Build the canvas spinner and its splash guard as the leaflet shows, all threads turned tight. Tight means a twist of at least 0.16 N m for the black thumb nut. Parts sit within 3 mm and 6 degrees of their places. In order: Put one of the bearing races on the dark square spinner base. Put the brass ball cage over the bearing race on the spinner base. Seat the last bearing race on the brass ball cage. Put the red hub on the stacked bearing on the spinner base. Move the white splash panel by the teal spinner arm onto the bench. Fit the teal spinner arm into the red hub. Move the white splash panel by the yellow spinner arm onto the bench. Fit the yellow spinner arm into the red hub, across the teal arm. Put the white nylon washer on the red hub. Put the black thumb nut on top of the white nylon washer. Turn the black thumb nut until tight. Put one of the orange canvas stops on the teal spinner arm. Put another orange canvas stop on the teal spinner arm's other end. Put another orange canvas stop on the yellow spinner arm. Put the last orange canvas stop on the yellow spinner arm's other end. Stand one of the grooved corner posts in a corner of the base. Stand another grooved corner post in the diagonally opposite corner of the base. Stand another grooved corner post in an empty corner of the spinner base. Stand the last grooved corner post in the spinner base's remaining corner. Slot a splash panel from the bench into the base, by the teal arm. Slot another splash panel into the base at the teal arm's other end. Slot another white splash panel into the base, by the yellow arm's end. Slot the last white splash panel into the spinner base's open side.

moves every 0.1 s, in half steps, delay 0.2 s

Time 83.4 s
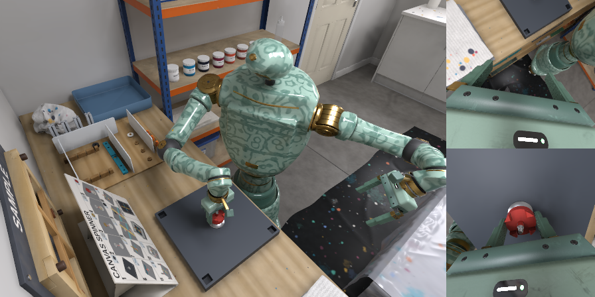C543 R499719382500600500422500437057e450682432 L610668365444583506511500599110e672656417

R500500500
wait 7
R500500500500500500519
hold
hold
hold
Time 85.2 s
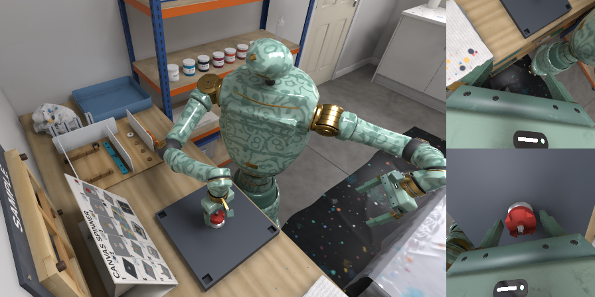C543 R499718382500600500422500437076e450682432 L610668364444583506511500599110e672656417

R460456527
R435470547e435480540
R419482558e427492560
R410488564e425494571
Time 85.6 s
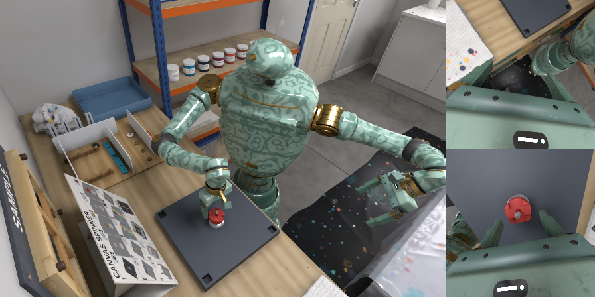C543 R493708386500600499422499437076e440673435 L610668364444582506511500599110e672656417

R407490566e426490580
R408492568e433490587
R408490568e441490591
R408490568e447488597
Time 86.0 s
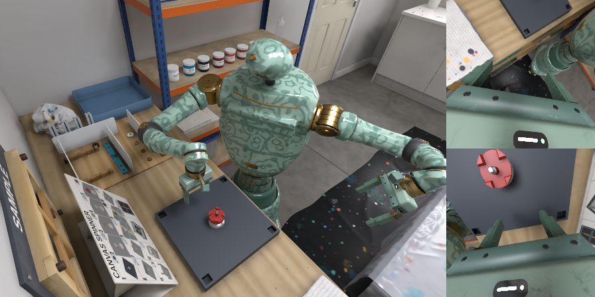C543 R475706400500600499422500437076e425672452 L610668364444582506511500599110e672656417

R407492566e454486599
R407492566503502501500e462484604
R407492566e470482605
R405490567e477478608
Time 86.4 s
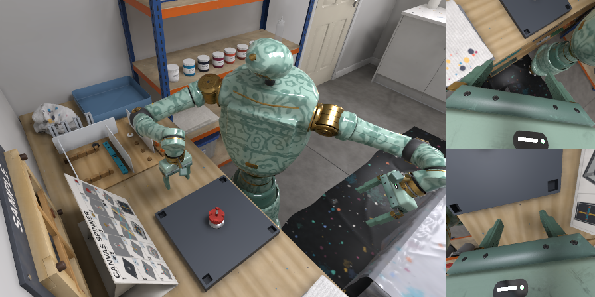C543 R455704414501600499422500437076e415669474 L610668365444583506511500599110e672656417

R408490568
R410490567501500502500
R410490564
R414490562
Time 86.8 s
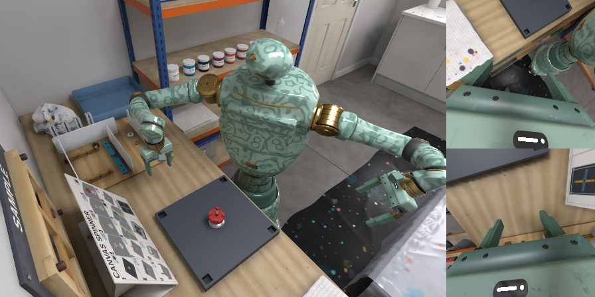C543 R438702426501600500422500438076e411665491 L610668365444583506511500599110e672656417

R425492554
R438494545501500502500
R453494534
R466496525
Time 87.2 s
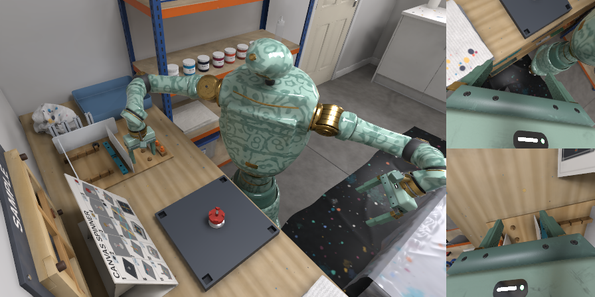C543 R420700439500600499422500438076e412652511 L610668365444583506511500599110e672656417

R483498514
hold
hold
hold
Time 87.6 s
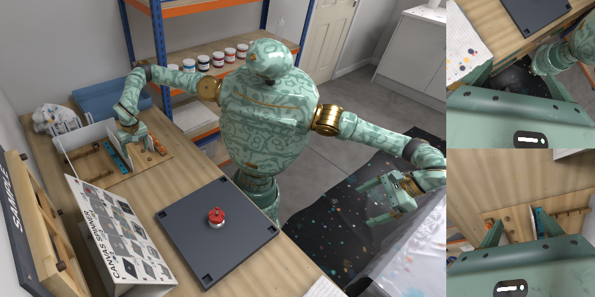C543 R412699445500600500422500438076e414644517 L610668365444583506511500599110e672656417

hold
R491500508499500498460
R482502517498500497460
R475502524497500495460
R469502529494500495484
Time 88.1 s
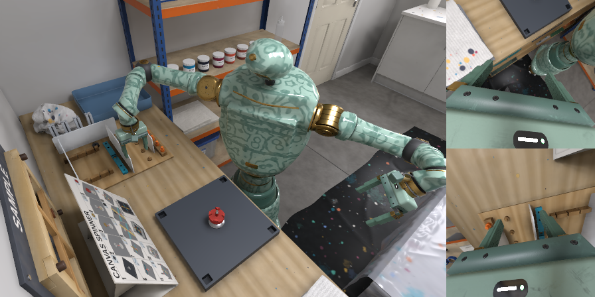C543 R412699445500600500422500438068e414643518 L610668364444583506511500599110e672656417

R460504537491500494500
R453504542491500494500
R450504547490500492500
R448506548490500492500
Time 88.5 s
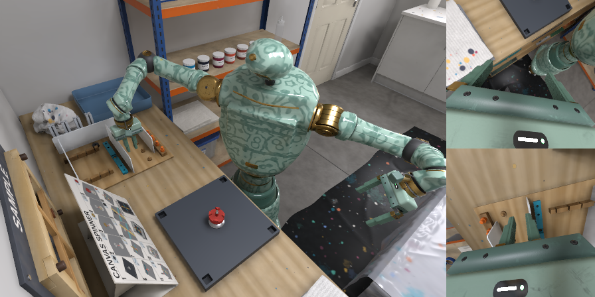C543 R404700452504600494422500438022e419633526 L610668365444583506511500599110e672656417

R448506548490500492500
R450506547492500491500
R448506548492500491500
R450508544490500492500
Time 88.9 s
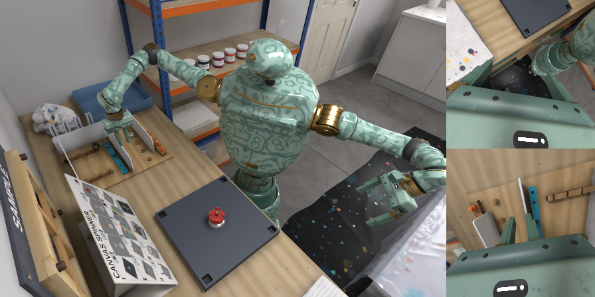C543 R394702461510599487422500438022e422629530 L610668365444583506511500599110e672656417

R464524532
R481540518496500498500
R493544507
R498538501
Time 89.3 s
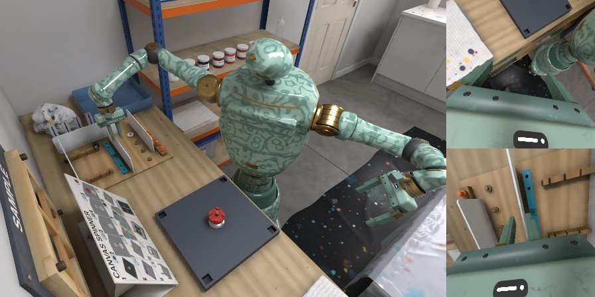C543 R384704470515597481421500438022e422630532 L610668365444583506511500599110e672656417

R500528500
R501518502
R501510502
hold
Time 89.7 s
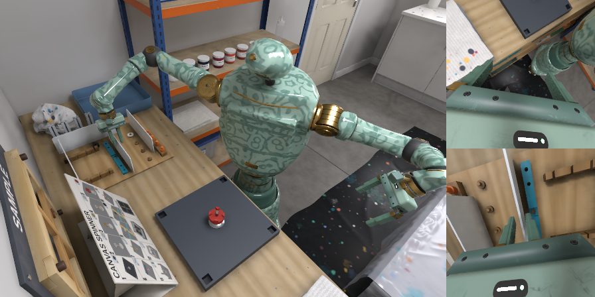C543 R383713471515597480422500438022e421633530 L610668365444583506511500599110e672656417

hold
hold
R499498498500500500478
R495498496
hold
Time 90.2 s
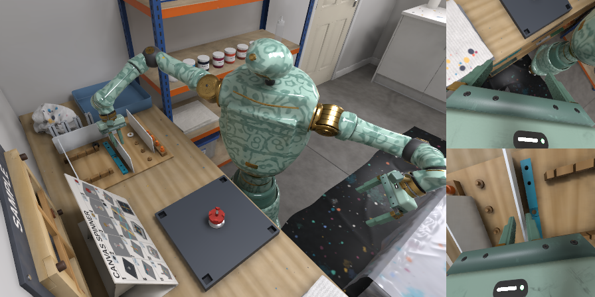C543 R383714471515597480422500438022e421633530 L610668365444583506511500599110e672656417

hold
hold
R500490500
R500476500
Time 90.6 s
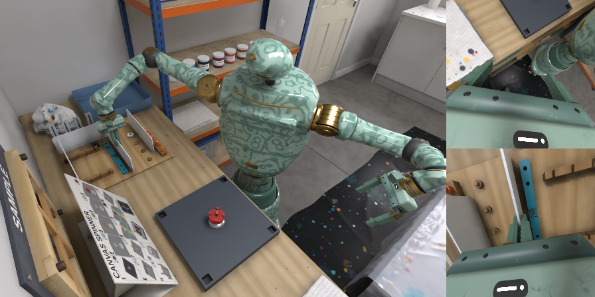C543 R382714471515597481422500438003e420634530 L610668365444583506511500599110e672656417

R502458499
R511448498500494500500
R536456485500480500500e507494510
R562476474500464500500
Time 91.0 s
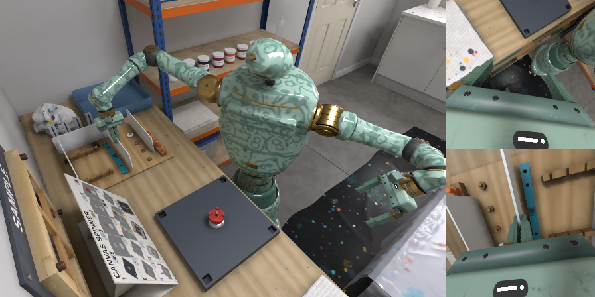C543 R383708470515597481422500438003e421632530 L610668365444583506511500599110e672656417

R578494466502452499500
R586500463501448497500
R590504462499446498500
R590504462499446498500
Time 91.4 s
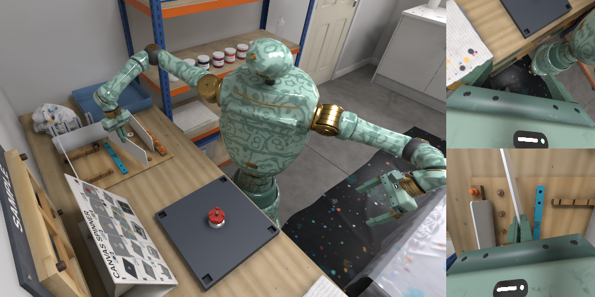C543 R399704463520597487447500415003e422632531 L610668365444583506511500599110e672656417

R589504463499446498500
R588504462499446498500
R588504462499448498500
R588504462500448500500
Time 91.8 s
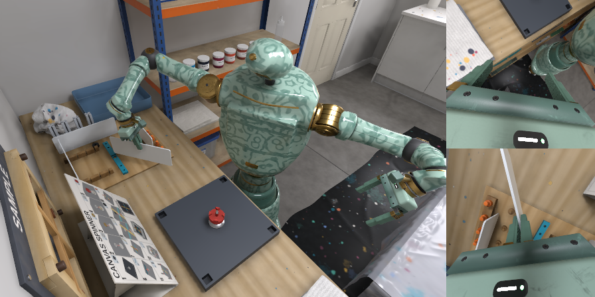C543 R415705456524597495479500402003e419635528 L610668365444583506511500599110e672656417

R586506463500448500500
R586510463499446498500
R584514464499448498500
R580516465499450498500
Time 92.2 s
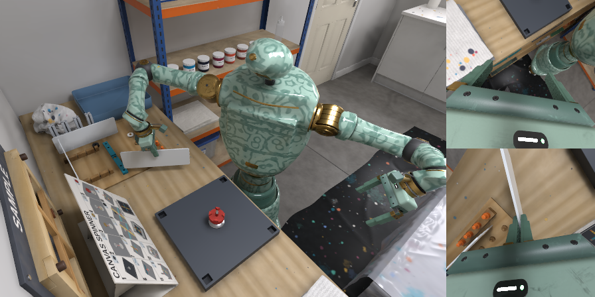C543 R434706448523597505519500402003e414644518 L610668365444583506511500599110e672656417

R571516469499458498500
R560514474499464498500e499546431
R545508481500472500500
R531504486500482500500
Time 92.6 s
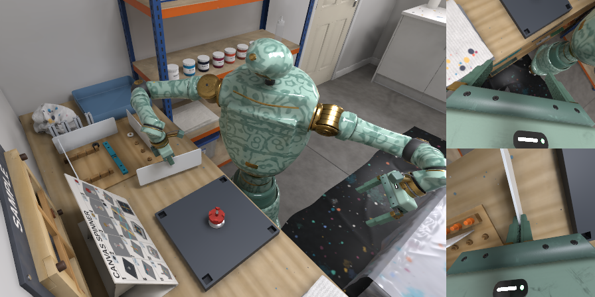C543 R450710441521597512552500414003e411660502 L610668364444583506511500599110e672656417

R517502493500490500500
hold
hold
hold
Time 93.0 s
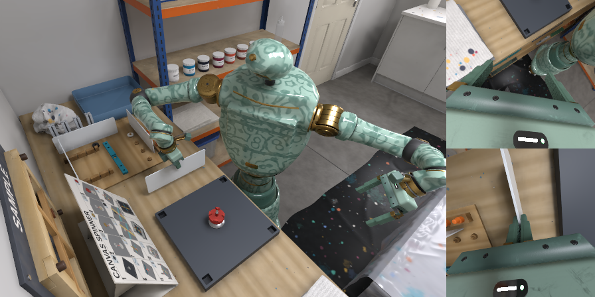C543 R456711438519597515562500422003e411665493 L610668364444583506511500599110e672656417

R500504500
R500508500
R501512502
R501514502
R501514502
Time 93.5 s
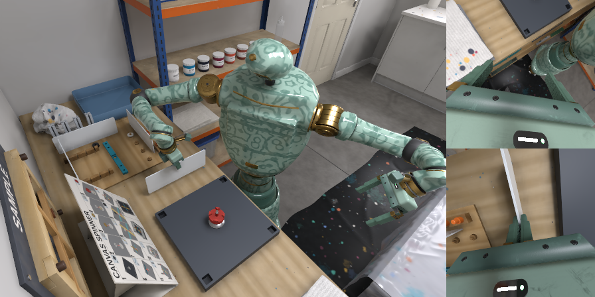C543 R456712438519597515562500422003e411666493 L610668365444583506511500599110e672656417

R498512501
R498510501
R500508500
hold
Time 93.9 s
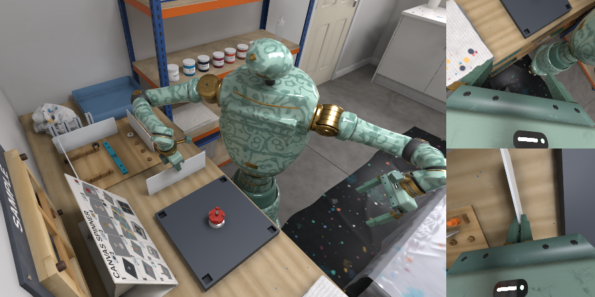C543 R456715438519597515562500422003e412667493 L610668365444583506511500599110e672656417

hold
hold
R498500501
R498502501
R501502502
